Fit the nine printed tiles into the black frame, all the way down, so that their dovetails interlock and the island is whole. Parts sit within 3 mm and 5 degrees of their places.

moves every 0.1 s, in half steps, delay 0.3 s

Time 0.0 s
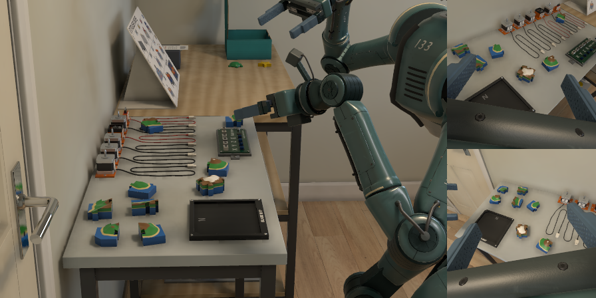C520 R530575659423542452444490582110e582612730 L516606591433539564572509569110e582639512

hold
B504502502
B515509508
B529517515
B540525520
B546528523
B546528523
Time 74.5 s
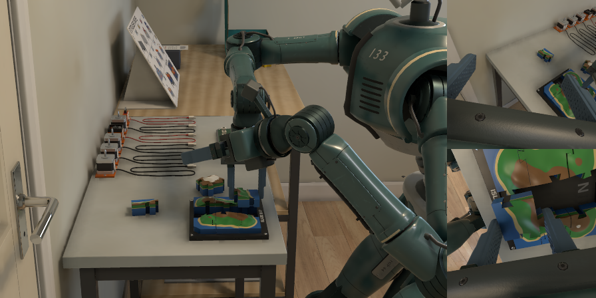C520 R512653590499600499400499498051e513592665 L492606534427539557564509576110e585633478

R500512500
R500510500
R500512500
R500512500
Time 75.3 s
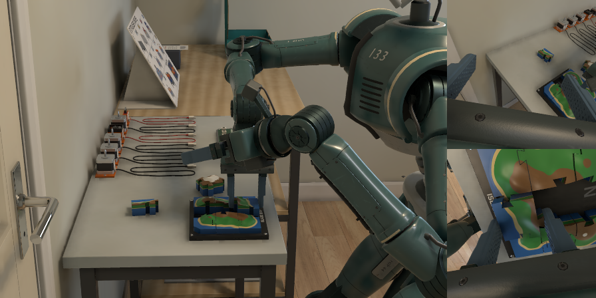C520 R511658590499600500400499498051e513595665 L492606534427539557564509576110e585633478

R500512500
R500512500
R500510500
R503510499
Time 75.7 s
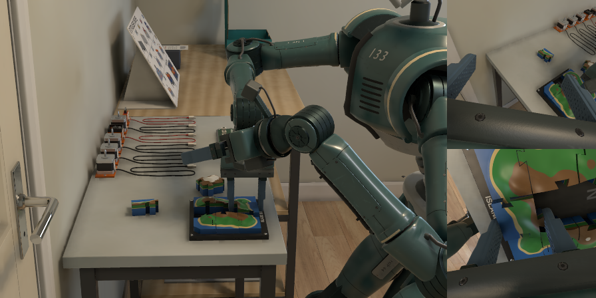C520 R511661590499600499400499498051e513596665 L492606534427539557564509576110e585633478

R503506499
hold
hold
R500500500500500500500
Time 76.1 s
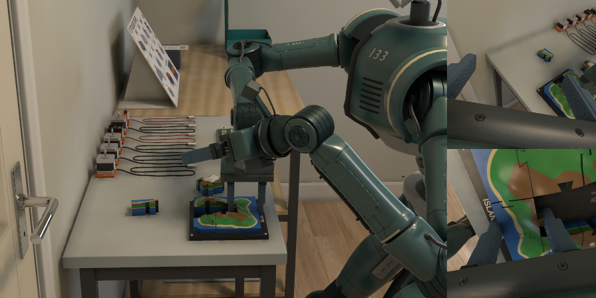C520 R511663590499600499400499498051e513597664 L492606534427539557564509576110e585633478

hold
hold
hold
R500500500500500500510
R500500500500500500508
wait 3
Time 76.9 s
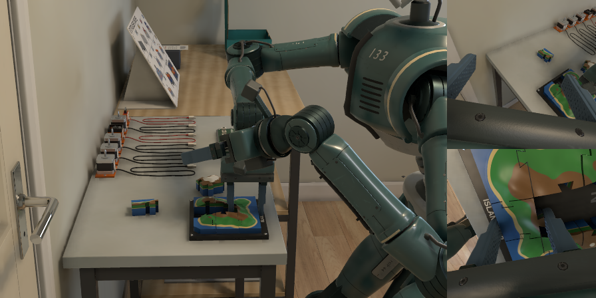C520 R511663590499600499400499498057e514597665 L492606534427539557564509576110e585633478

R500494500
R502486501
R500466500
R495448501498504499495
R466446503488526500500
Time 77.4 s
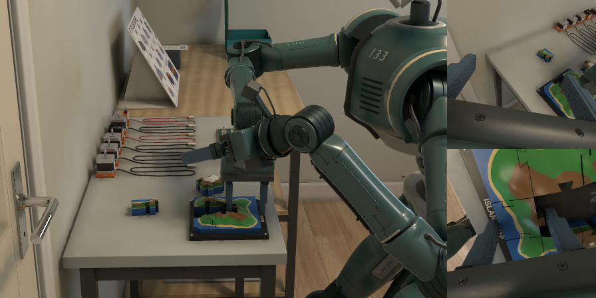C520 R511662590499600499400499498059e513597665 L492606534427539557564509576110e585633478

R434458505475550504500
R413472509468564507500
R405484511466568510500
R401490511467570516500
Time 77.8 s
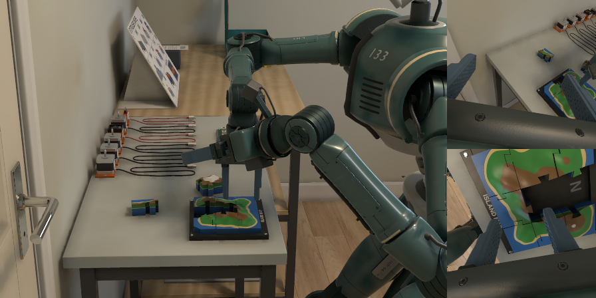C520 R509653590499600496400499505054e513593667 L492606534427539557564509576110e585633478

R401494513470568519500
R399496514472570523500
R400500515476568525500
R401504518479568527500
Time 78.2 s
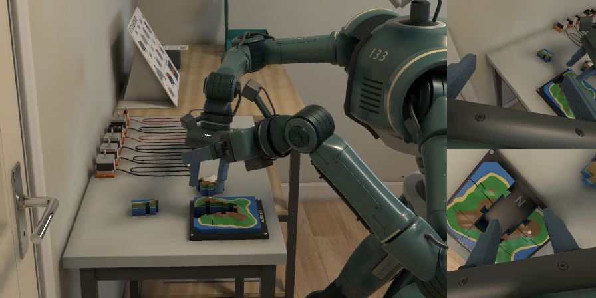C520 R487649593481595475418499557054e516595678 L492606534427539557564509576110e585633478

R402506521482568531500
R414512519487560530500
R431518517492548525500e494518471
R456518511497530517500e495514474
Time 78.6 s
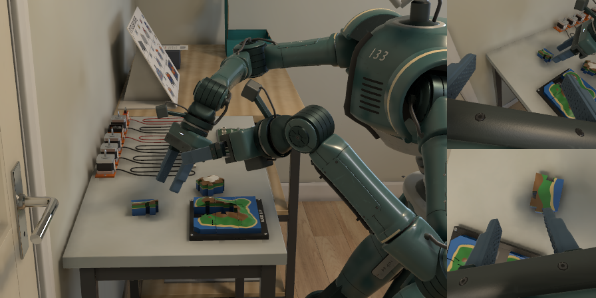C520 R466649597452584476455500589054e518599681 L492606534427539557564509576110e585633478

R479516504499516509500
hold
hold
R500500500
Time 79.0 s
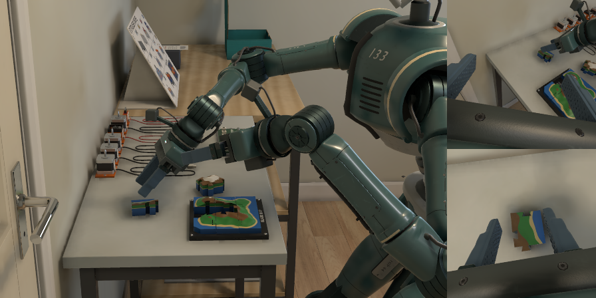C520 R453652600435575489483500599054e517604676 L492606534427539557564509576110e585633478

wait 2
R501510503
R502520504500502500500
R501534503
R500542500
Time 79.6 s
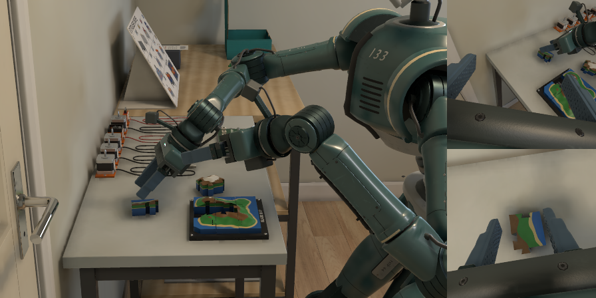C520 R453653600434574490485500599054e517605675 L492606534427539557564509576110e585633478

R500536500
R502522501
hold
R500502500
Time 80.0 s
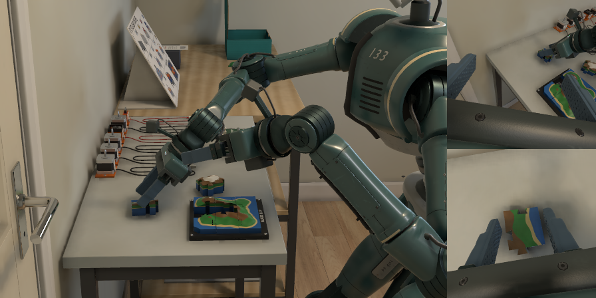C520 R453659600434574490486500599054e518608674 L492606534427539557564509576110e585633478

R498500499500500500481
hold
hold
hold
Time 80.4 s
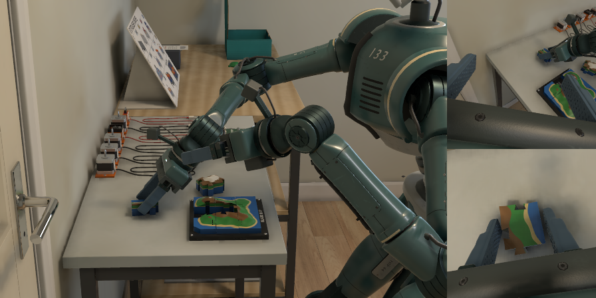C520 R453662601434574490486500599054e518610674 L492606534427539557564509576110e585633478

hold
hold
R500490500
R503478499500496500500
R516460493500478500500
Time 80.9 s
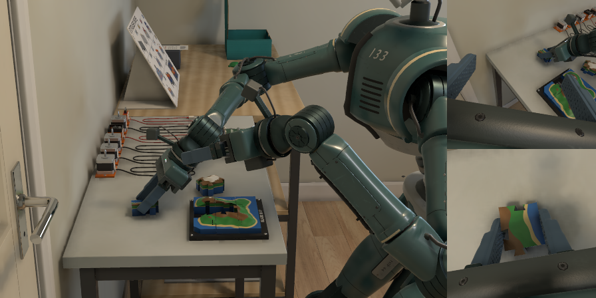C520 R453662600434574490486500599044e518610674 L492606534427539557564509576110e585633478

R533450484500458500500
R552454475500438500500e510460557
R565466469500422500500
R572480469501416498500
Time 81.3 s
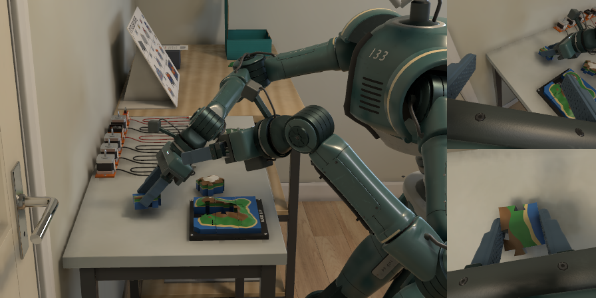C520 R455657599435574484476500597044e518608676 L492606534427539557564509576110e585633478

R573486471499414497500
R572492473498416499500
R569496474498420499500
R568504475500422500500
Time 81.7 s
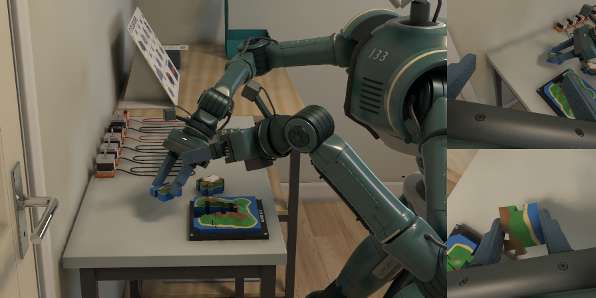C520 R469650593453575453428499570044e521600687 L492606534427539557564509576110e585633478

R568510480500424500500
R554512483498440499500
R531512491498464499500
R516510496500484500500
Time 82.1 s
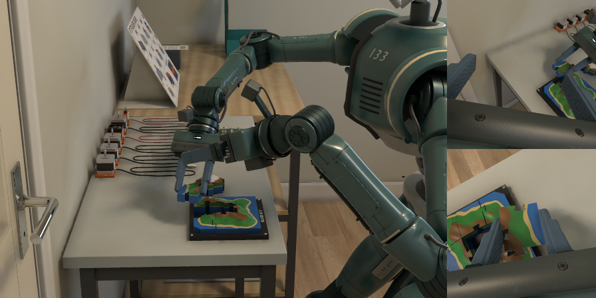C520 R483650588487574435402499520044e522596691 L492606534427539557564509576110e585633478

hold
hold
hold
hold
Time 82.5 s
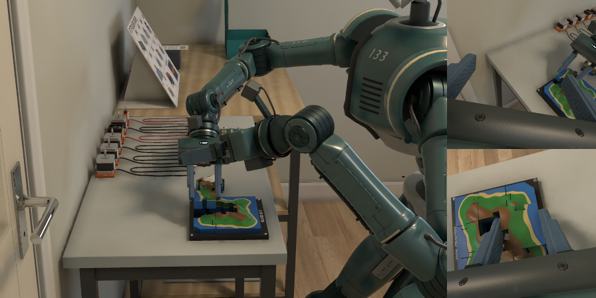C520 R489652586502574433400500496044e522601689 L492606534427539557564509576110e585633478

hold
R497502501
R496504500500502500500
R497506498
R498510499500502500500
R500512500
R500512500
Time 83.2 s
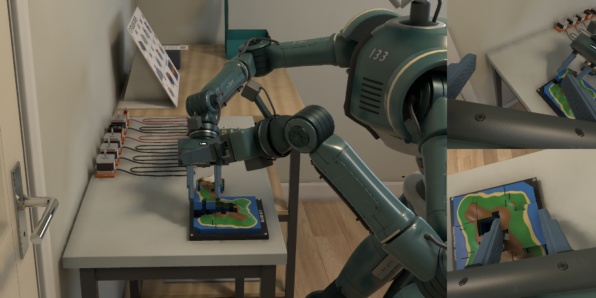C520 R489652586502574433400500497044e522601689 L492606534427539557564509576110e585633478

R500510500
R500512500
R500512500
R501512498
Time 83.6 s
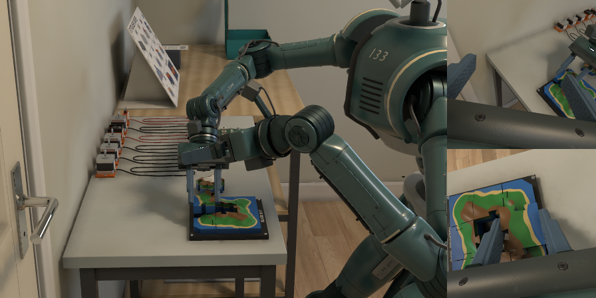C520 R489655586501574433400500498044e522602689 L492606534427539557564509576110e585633478

R503510499
R503512499
R502512501
R502512501
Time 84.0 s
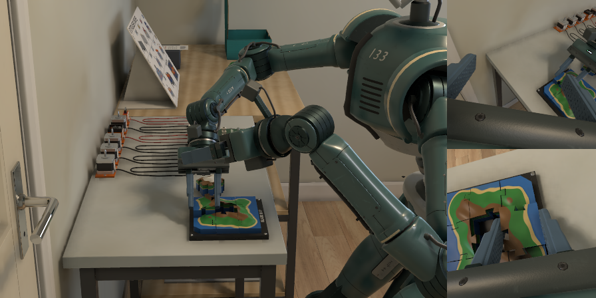C520 R489657586501574433400500498044e522603688 L492606534427539557564509576110e585633478

R500510500
R497512501
R497512501
hold
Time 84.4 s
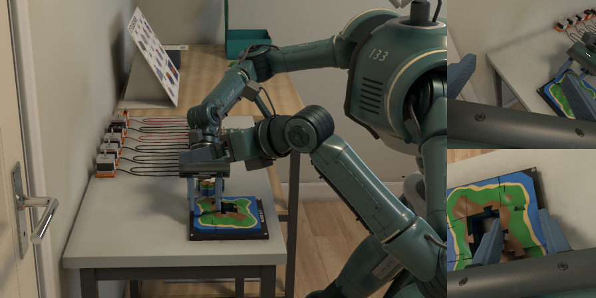C520 R489660586501574433400500498044e522604688 L492606534427539557564509576110e585633478

hold
R500502500500500500510
R500502500500500500508
hold
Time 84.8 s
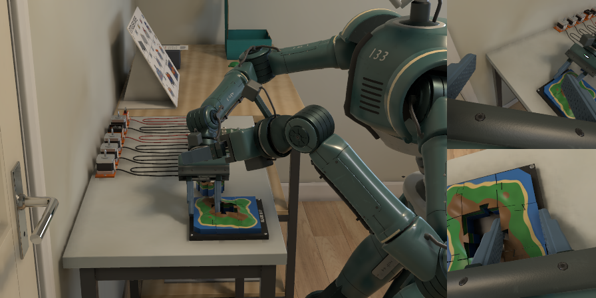C520 R489661586501574433400500498044e523605688 L492606534427539557564509576110e585633478

hold
hold
R500494500
R500484500500500500515
R502464513503496499500
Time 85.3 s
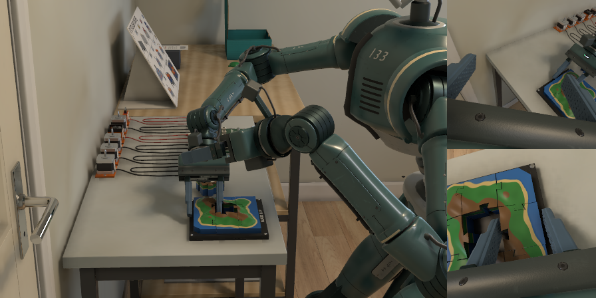C520 R489661586501574433400499498052e523606688 L492606534427539557564509576110e585633478

R504448533504490500500
R506442564507482500500
R509450594512474500500
R511466614515470502500
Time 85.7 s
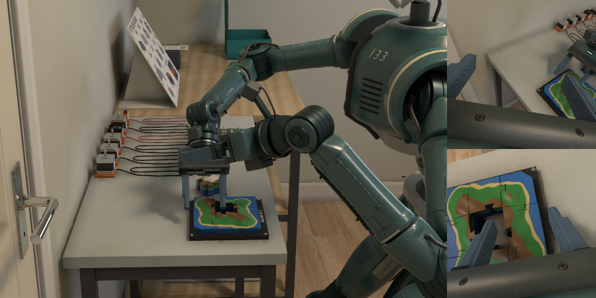C520 R489656588502575434400500496067e523604689 L492606534427539557564509576110e585633478

R514482618515466502500
R511496607513470501500e529480541
R508506588511474502500
R507512562508482502500
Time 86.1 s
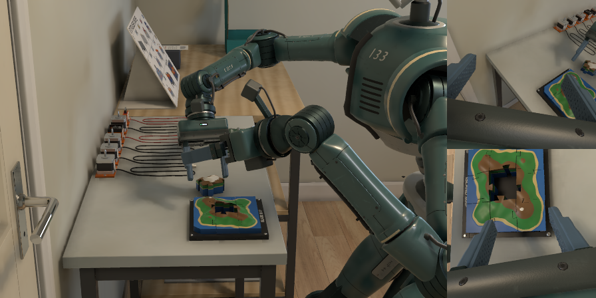C520 R491647608513580442403499478067e527597698 L492606534427539557564509576110e585633478

R504514533506490501500
R502510513
hold
hold
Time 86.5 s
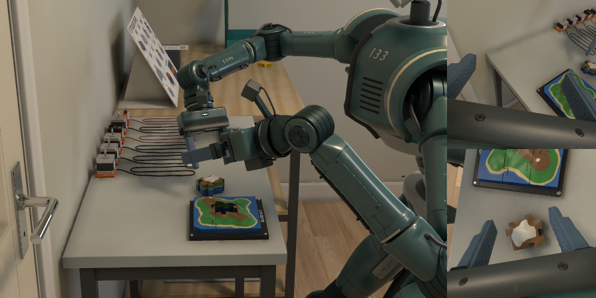C520 R493648624520584450407500462067e533595706 L492606534427539557564509576110e585633478

R502512501500502500500
R503524499
R503538499500502500500
R501542498
R501536498
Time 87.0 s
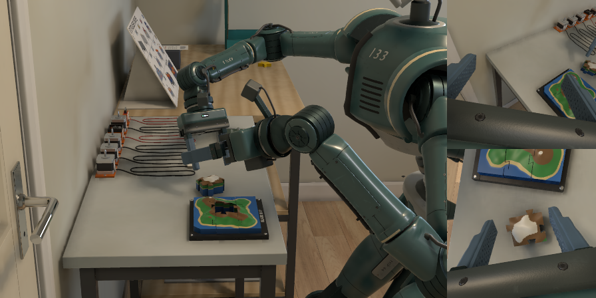C520 R493649625520585451408500462067e533595706 L492606534427539557564509576110e585633478

R500522500
R500508500
hold
hold
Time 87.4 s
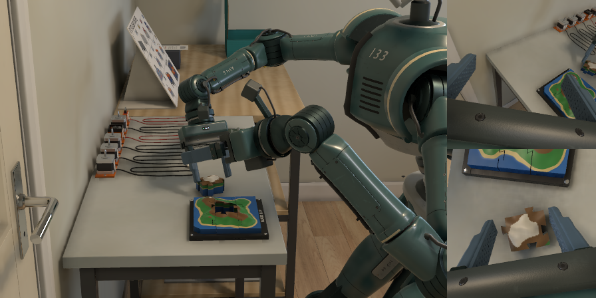C520 R493658625520585451407500463067e533599705 L492606534427539557564509576110e585633478

R500500500500500500481
hold
hold
hold
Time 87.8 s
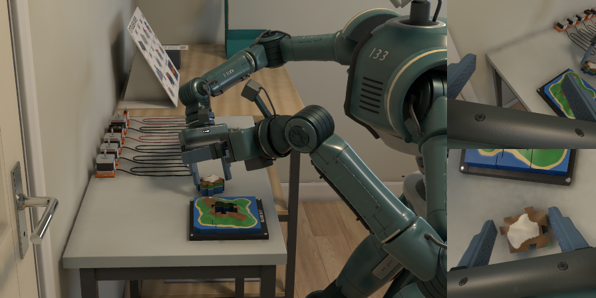C520 R493659625520585451407500463067e533599705 L492606534427539557564509576110e585633478

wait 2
R500492500
R499482497500504500500
R499464486500518500500
R500452472500536500500
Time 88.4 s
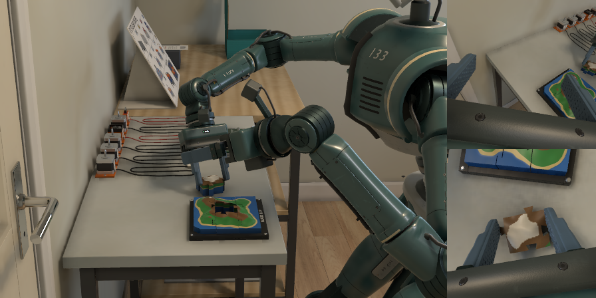C520 R493659625520585451407500463057e533599705 L492606534427539557564509576110e585633478

R501454456500558500500
R502464445499572502500e501470505
R502476445500574500500
R503482448500572500500
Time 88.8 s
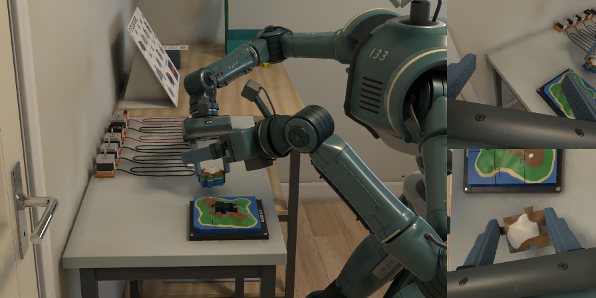C520 R493651621511585448402500480057e534596707 L492606534427539557564509576110e585633478

R504488451500572500500e476496474
R504490451500572500500e467506462
R502492450500574500500
R502494450500578500500
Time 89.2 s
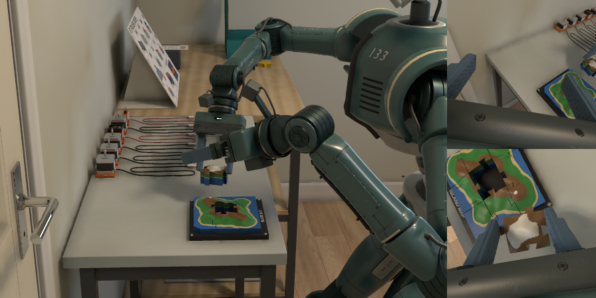C520 R494646610483585450405499531057e533591706 L492606534427539557564509576110e585633478

R503496448500582500500
R505500449499582502500
R507506453499578502500
R508510456497574501500e467520383
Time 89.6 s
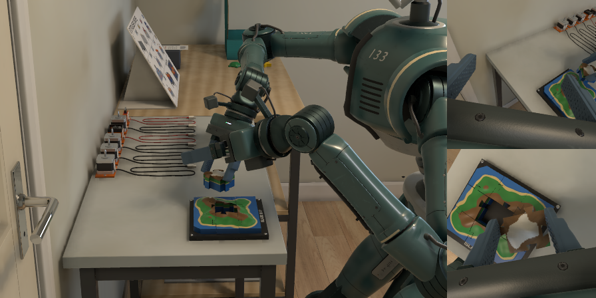C520 R495645599460585466435500576057e524593695 L492606534427539557564509576110e585633478

R507510465500560500500
R505512480500536500500
R503512490500518500500
hold
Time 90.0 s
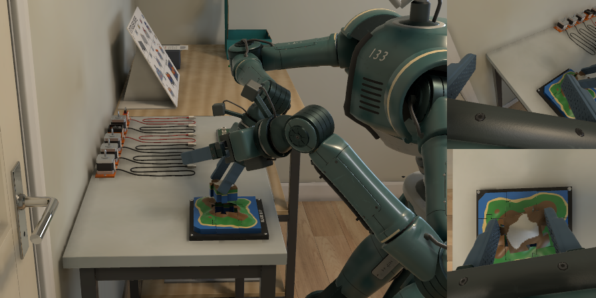C520 R496647589448585491484500599057e515598671 L492606534427539557564509576110e585633478

hold
hold
R499500502498500499500
R499502502498502499500
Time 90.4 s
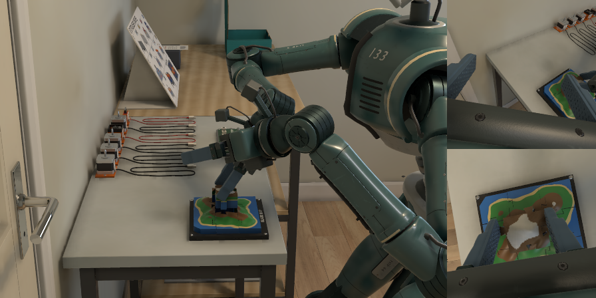C520 R497648587447585498496500600057e514600662 L492606534427539557564509576110e585633478

R499506502498504499500
R500510500
R500512500
R500512500
R500510500
